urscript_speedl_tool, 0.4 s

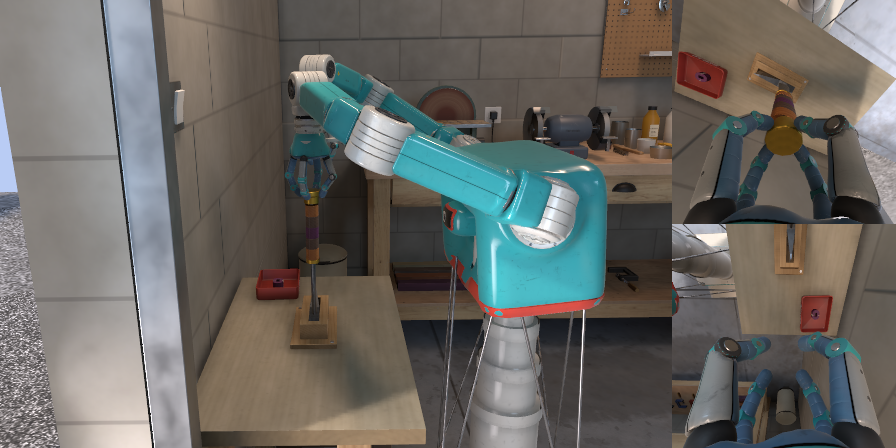R -43 244 1454, 1 100 0, -72 0 70, 44, tips 0 -28 123, 29 0 123, 0 29 123, -28 0 123. L -57 276 1223, 0 100 0, 95 0 -31, 34, tips 0 24 122, 24 0 122, 0 -23 122, -23 0 122. Base. Camera 604, 0 27 96, 100 2 0

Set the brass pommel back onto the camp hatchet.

speedl(in_tool([0.000, 0.000, 0.000, 0.00, 0.00, 0.00]), a=5) # right
rq_move(166) # right
set_thumb([0.000, 0.000, 0.000]) # right
set_index([0.000, 0.000, 0.000]) # right
set_middle([0.000, 0.000, 0.000]) # right
set_ring([0.000, 0.000, 0.000]) # right
speedl(in_tool([0.001, 0.000, -0.001, 0.00, -0.02, -1.04]), a=5) # left
rq_move(168) # left
set_thumb([0.000, 0.025, 0.004]) # left
set_index([0.033, -0.001, 0.007]) # left
set_middle([0.001, -0.031, 0.006]) # left
set_ring([-0.034, -0.001, 0.007]) # left
set_base([0.000, 0.000, 0.000])
